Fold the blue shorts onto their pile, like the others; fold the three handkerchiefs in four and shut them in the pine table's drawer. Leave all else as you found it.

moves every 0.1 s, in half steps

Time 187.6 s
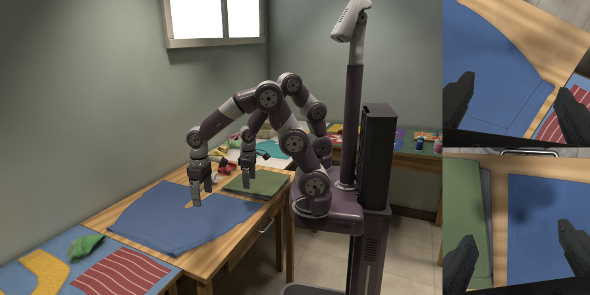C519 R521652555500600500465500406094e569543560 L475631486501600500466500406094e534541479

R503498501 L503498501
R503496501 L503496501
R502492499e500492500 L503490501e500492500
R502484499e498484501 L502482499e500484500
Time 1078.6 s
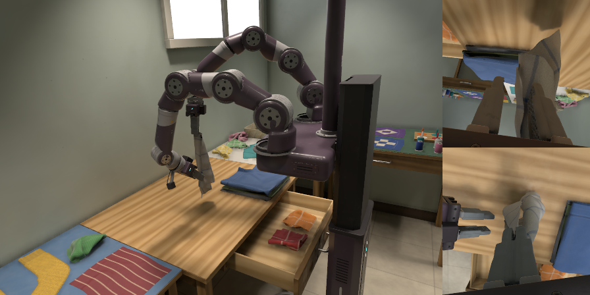C519 R465588553491600501523501597002e531496547 L468630531548567556424499565030e467528489

hold
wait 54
L504504500
L506510499
L508514498
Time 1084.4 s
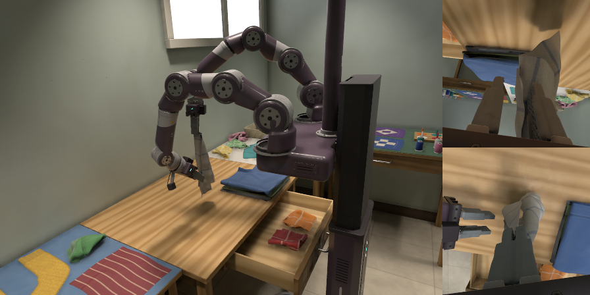C519 R465588553491600501523501597002e531496547 L468631531548567556424499565030e467529489

L508518498
L509520500
L509518500
L508516503
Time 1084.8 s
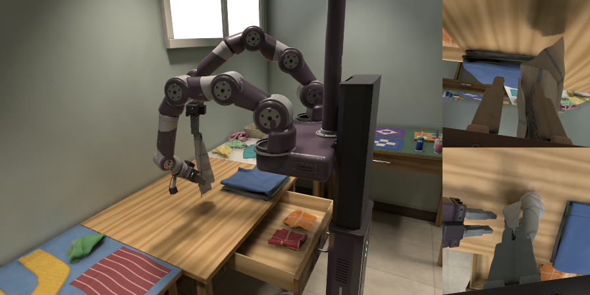C519 R465588553491600501523501597002e531496547 L469635531548567556424500565030e466533490

L509516504
L510514506
L510510506
L510506506
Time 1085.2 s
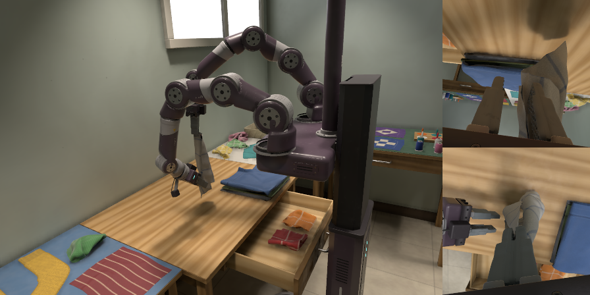C519 R465588553491600501523501597002e531496547 L471639532548567556424500565030e466536491

L507504505
hold
hold
L503498501
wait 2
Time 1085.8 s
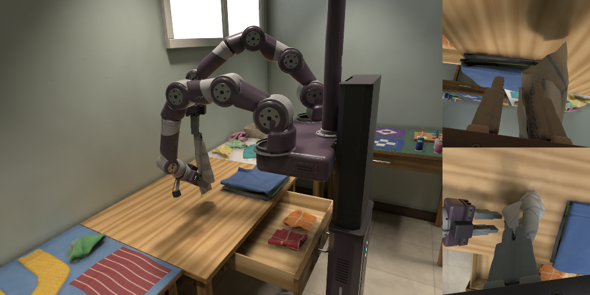C519 R465588553491600501523501597002e531496547 L471640533548567556424499565030e466536492

L508504503
L513510507
L518512509
L520510508
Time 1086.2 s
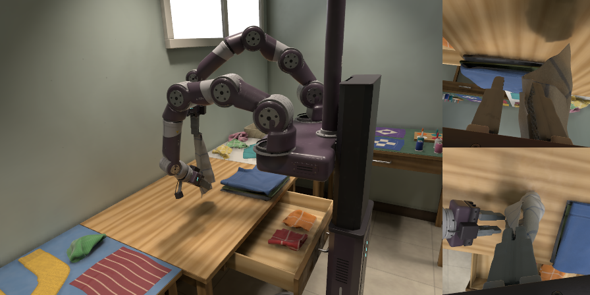C519 R465588553491600501523501597002e531496547 L473642534548567556424499565030e467538493

L521506510
L519502511499500503488
L513498512
L506496513500500500478
